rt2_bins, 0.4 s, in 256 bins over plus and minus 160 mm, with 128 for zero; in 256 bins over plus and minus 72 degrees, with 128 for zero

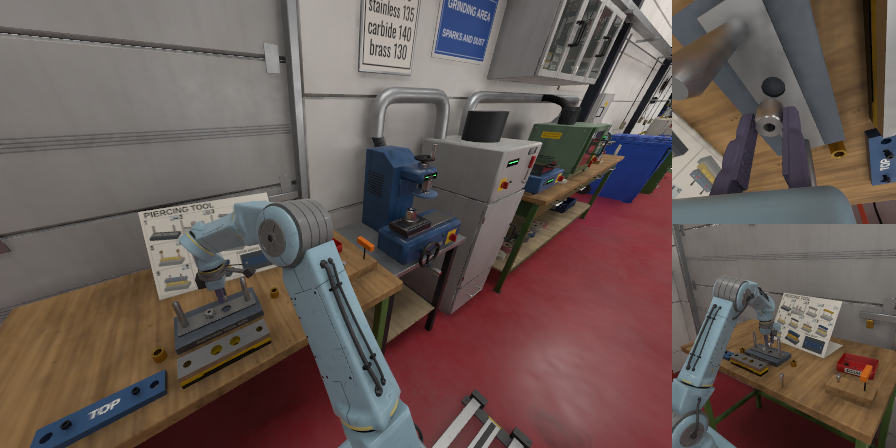R 588 147 90, 0 1 -100, -98 20 0, 24. Base. Camera 16 134 585, 73 -49 -48, -56 -83 0

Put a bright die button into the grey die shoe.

0 128 129 121 127 128 128 255 128 128 128
